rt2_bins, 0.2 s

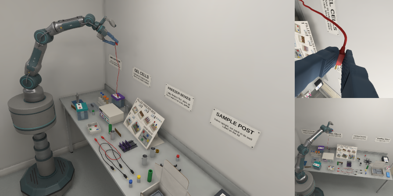R 644 -361 1636, 74 -28 -61, 53 -33 78, 11. Base. Camera -54 -1713 1920, 55 70 -45, 81 -58 8

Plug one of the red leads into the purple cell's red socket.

0 128 128 128 128 128 128 255 128 128 128
